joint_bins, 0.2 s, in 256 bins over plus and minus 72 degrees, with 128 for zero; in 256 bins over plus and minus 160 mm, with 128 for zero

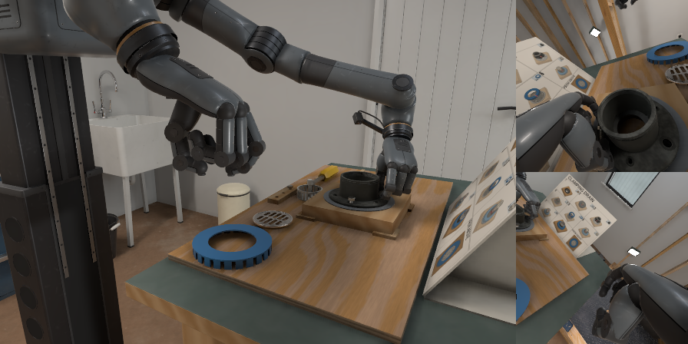R joints 80 86 -98 123 -131 41 -112, 481 -204 205, 1 0 -100, 99 16 1, 9, tips 17 29 107, 25 64 109, 6 44 75, -13 40 67. L joints 46 31 -32 38 90 -71 -69, 624 255 51, -17 -10 -98, -42 91 -2, 16, tips 18 -24 107, 26 -69 109, 6 -44 75, -13 -40 67. Torso joints 858. Base. Camera 690 -535 319, -41 87 -27, 91 42 0

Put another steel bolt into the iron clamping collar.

128 128 128 128 128 128 128 24 128 128 128 128 128 128 128 128 128 128 128 128 127 128 128 130 128 128 129 27 128 125 127 128 131 128 128 128 128 128 128 128 128 128 128 128
